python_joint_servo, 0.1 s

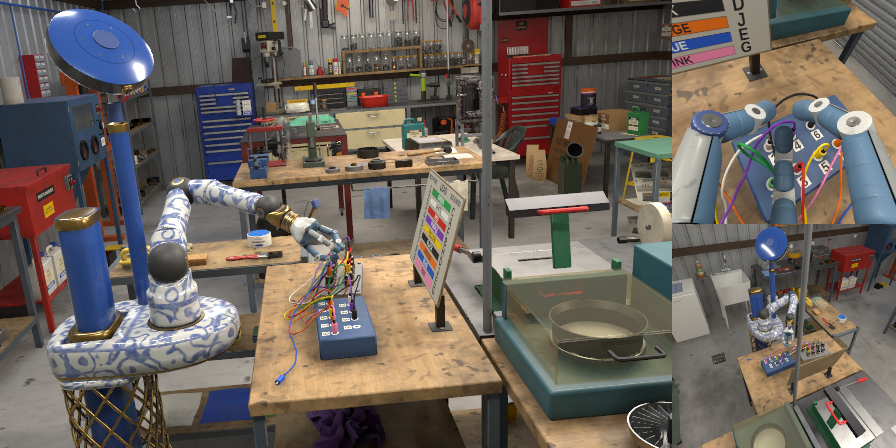R joints 83 -68 81 133 -100 -19 -81, 528 26 1126, 76 -48 -44, -64 -69 -34, 18, tips 0 -17 147, 15 9 147, -15 9 147. Torso joints 579. Base. Camera 471 -1662 1685, 3 96 -27, 100 -6 -7
arm.servo_j([1.456, -1.194, 1.406, 2.324, -1.747, -0.324, -1.419])
arm.gripper.move(0.018)
arm.move_thumb(0.000, -0.017, 0.147)
arm.move_index(0.015, 0.009, 0.147)
arm.move_middle(-0.015, 0.009, 0.147)
torso.move(0.579)
base.move(0.000, 0.000, 0.000)

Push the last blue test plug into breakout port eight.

arm.servo_j([1.489, -1.249, 1.374, 2.382, -1.931, -0.398, -1.017])
arm.move_thumb(0.000, -0.016, 0.146)
arm.move_index(0.015, 0.010, 0.147)
torso.move(0.578)
